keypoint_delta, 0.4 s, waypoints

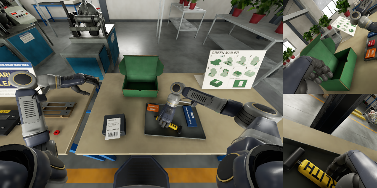R 158 578 245, 0 100 0, -48 0 -88, 21, tips 15 27 124, 21 63 125, 4 63 125, -12 62 122, -28 61 109. L -270 385 351, 37 91 21, -78 42 -45, 49, tips 15 -15 125, 21 -79 125, 4 -79 125, -13 -79 121, -27 -82 109. Base. Head 0 50. Camera 1377, 0 77 64, 100 0 0

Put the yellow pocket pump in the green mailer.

R500466499492499487506499513t501519494i500491497m500497499r500496499l500500500 L500500500503498502496502498t500500500i500500500m500500500r500500500l500500500
